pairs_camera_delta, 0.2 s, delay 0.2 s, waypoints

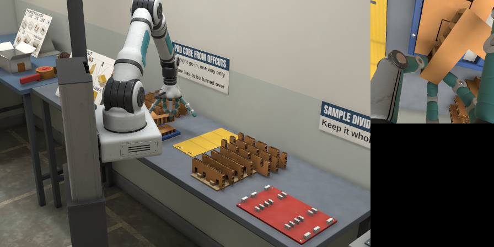R -66 -43 2246, 1 91 40, -1 -40 91, 32, tips 0 -24 147, 110 -36 132, 15 20 147, -14 19 147, -107 -34 134. Base. Camera 976, 0 -91 -41

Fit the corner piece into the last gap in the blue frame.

position x=-57 y=-10 z=+50 rotation rx=+0.1 ry=-14.0 rz=-5.8 grip=-15 thumb thumb_x=+0 thumb_y=+2 thumb_z=-1 index index_x=+0 index_y=+0 index_z=+0 middle middle_x=-2 middle_y=-3 middle_z=-2 ring ring_x=+1 ring_y=+0 ring_z=+0 little little_x=+0 little_y=+0 little_z=+0 | base forward=+0 left=+0 turn_left=+0.0
